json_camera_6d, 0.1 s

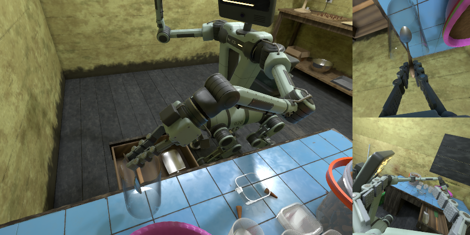R 56 -560 833, 64 55 -54, -76 32 -57, 116. L -94 95 455, -76 61 21, 28 60 -75, 13. Camera 673, 5 -79 -62
{"right": {"position": [0.056, -0.560, 0.833], "rotation": [0.139, -0.768, -0.625, -0.757, 0.325, -0.567], "gripper": 0.116}, "left": {"position": [-0.094, 0.095, 0.455], "rotation": [0.582, 0.514, 0.630, 0.277, 0.604, -0.748], "gripper": 0.013}}

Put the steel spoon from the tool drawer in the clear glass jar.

{"right": {"position": [0.056, -0.560, 0.833], "rotation": [0.139, -0.768, -0.625, -0.756, 0.325, -0.568], "gripper": 0.116}, "left": {"position": [-0.096, 0.115, 0.470], "rotation": [0.585, 0.512, 0.629, 0.273, 0.606, -0.747], "gripper": 0.000}}
